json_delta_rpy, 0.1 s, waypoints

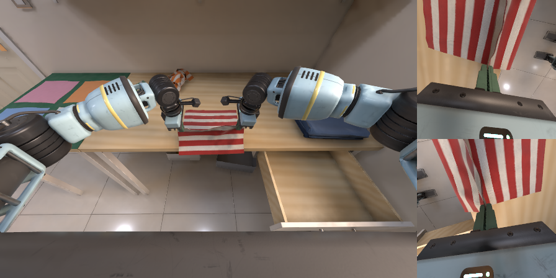R 601 -130 872, 20 7 -98, 98 1 20, 2. L 593 115 870, 19 -7 -98, -98 0 -19, 2. Base. Head 0 52. Camera 189 0 1305, 62 0 -78, 0 -100 0

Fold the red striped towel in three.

{"right": {"position": {"x": 15.6, "y": 0.7, "z": -22.1}, "rotation": {"roll": 0.0, "pitch": 0.9, "yaw": 0.1}, "grip": 0.00}, "left": {"position": {"x": 14.8, "y": -0.9, "z": -22.9}, "rotation": {"roll": 0.0, "pitch": -1.4, "yaw": 0.0}, "grip": 0.00}, "head": {"pan": -0.2, "tilt": 0.1}}
